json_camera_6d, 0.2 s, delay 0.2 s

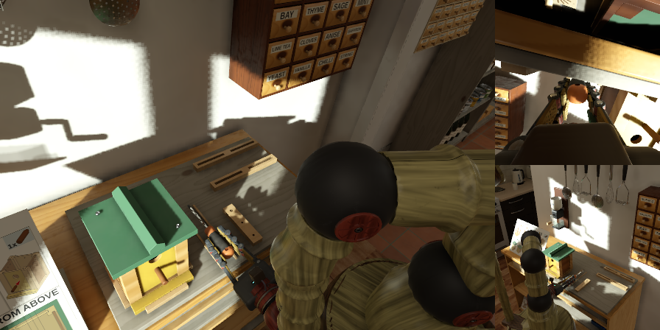R -72 190 800, -62 -52 59, -76 57 -31, 30. Base. Camera 739, 10 -73 -67
{"arm": {"position": [-0.072, 0.190, 0.800], "rotation": [0.172, 0.643, 0.746, -0.763, 0.566, -0.312], "gripper": 0.030}, "base": [0.000, 0.000, 0.000]}

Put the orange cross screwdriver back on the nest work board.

{"arm": {"position": [-0.073, 0.194, 0.804], "rotation": [0.172, 0.646, 0.744, -0.763, 0.565, -0.314], "gripper": 0.000}, "base": [0.000, 0.000, 0.000]}
